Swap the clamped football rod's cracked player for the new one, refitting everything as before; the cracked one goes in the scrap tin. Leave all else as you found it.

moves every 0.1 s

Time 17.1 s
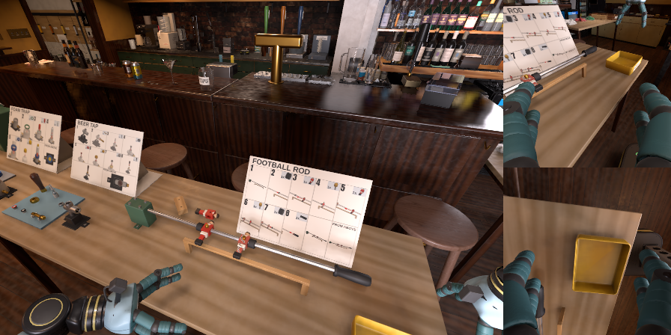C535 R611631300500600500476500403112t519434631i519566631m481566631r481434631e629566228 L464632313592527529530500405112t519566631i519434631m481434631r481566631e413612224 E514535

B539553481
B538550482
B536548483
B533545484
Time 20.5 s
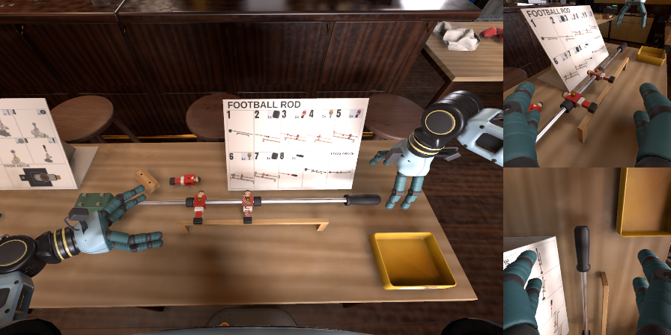C555 R591625328500600500500500400105t519440632i519561632m481561632r481439632e627559261 L445625305582527550552500414112t519566631i519434631m481434631r481566631e419605203 E500554

R495526503t500511500i500489500m500489500r500511500
R493537505500499500500t500510499i500490499m500490499r500510499
R492547506t500511500i500489500m500489500r500511500
R492550505t500511500i500489500m500489500r500511500
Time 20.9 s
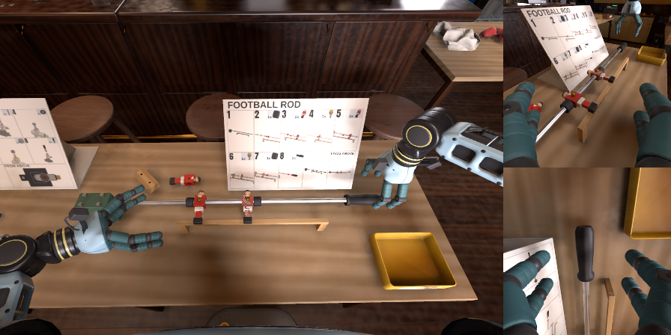C555 R589635329500600500501500400082t519451631i519550631m481550631r481450631e625563264 L445625305582527550552500414112t519566631i519434631m481434631r481566631e419605203 E500554

R495545503t500512500i500488500m500488500r500512500
R497537501t500512500i500489500m500489500r500511500
R499527500t500501500i500494500m500494500r500506500
R499519499t500504499i500493499m500493499r500507499
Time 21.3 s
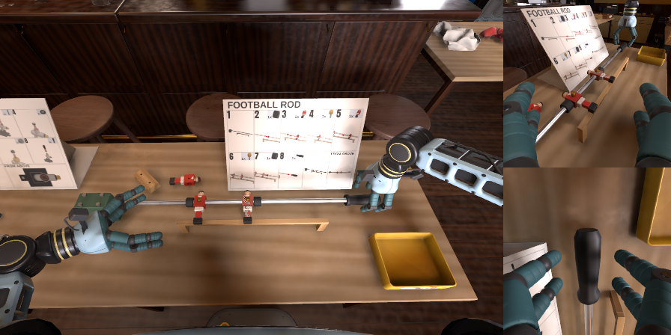C555 R588650331500600500501500400059t519463631i519538631m481538631r481462631e623568267 L445625304582527550552500414112t519566631i519434631m481434631r481566631e419605203 E500554

R500513499t500503500i500496500m500496500r500504500
R500509499i500494499m500494499r500506499
Rt500511499i500485498m500485498r500515498
Rt500503500i500494500m500494500r500506500
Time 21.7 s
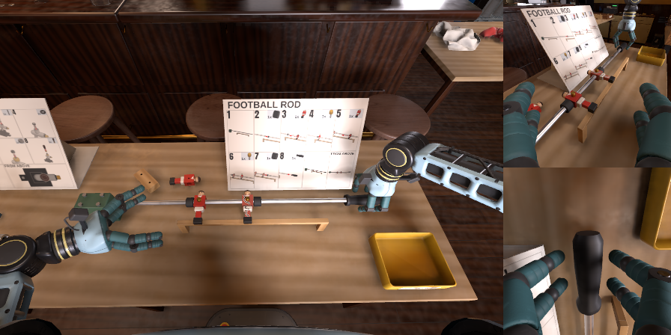C555 R588653331500600500501500400042t519470631i519529630m481529630r481471630e622570268 L445625304582527550552500414112t519566631i519434631m481434631r481566631e419605203 E500554

Rt500499500i500502500m500502500r500499500
hold
hold
hold
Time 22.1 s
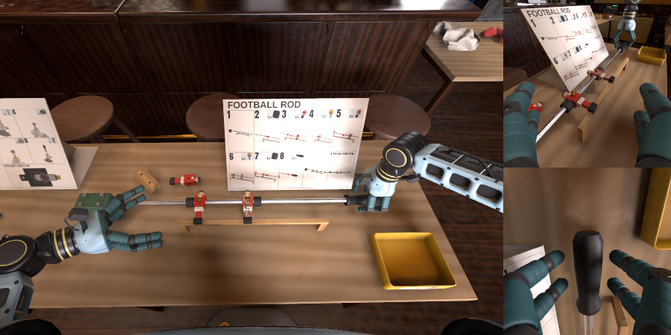C555 R588653331500600500501500400049t519467631i519533631m481533631r481468631e622570268 L445625304582527550552500414112t519566631i519434631m481434631r481566631e419605203 E500554

Rt500505500i500495500m500495500r500504500
Ri500495500m500495500
hold
Rt500505500i500496500m500496500r500504500
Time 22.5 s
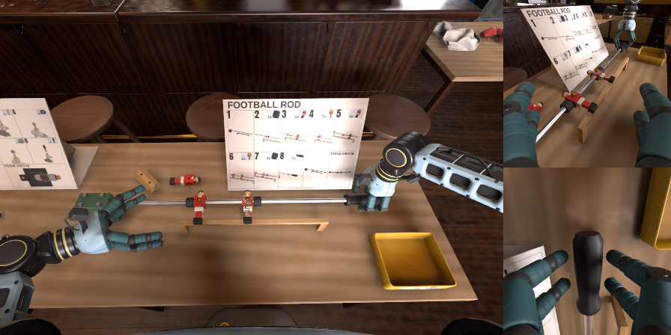C555 R588653331500600500501500400040t519472631i519529631m481529631r481472631e622570268 L445625304582527550552500414112t519566631i519434631m481434631r481566631e419605203 E500554

Rt500505500i500496500m500496500r500504500
Rt500505500i500496500m500496500r500504500
Rt500505500i500496500m500496500r500504500
Rt500505500i500496500m500496500r500504500
